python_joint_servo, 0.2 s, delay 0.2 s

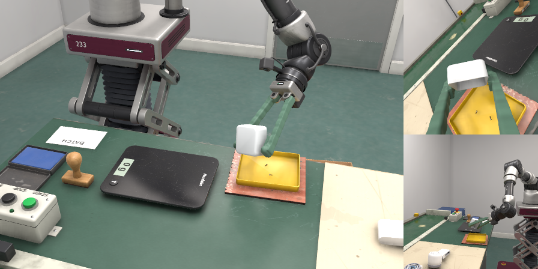R joints -61 68 16 78 -83 76 -13, 451 499 83, 81 -29 -51, -51 -79 -35, 64. Torso joints 185. Camera 1175 599 588, -80 -23 -55, -28 96 0
arm.servo_j([-1.064, 1.188, 0.282, 1.361, -1.457, 1.329, -0.219])
arm.gripper.move(0.064)
torso.move(0.185)

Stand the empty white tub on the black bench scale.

arm.servo_j([-0.944, 1.068, 0.331, 1.518, -1.439, 1.146, 0.009])
arm.gripper.move(0.048)
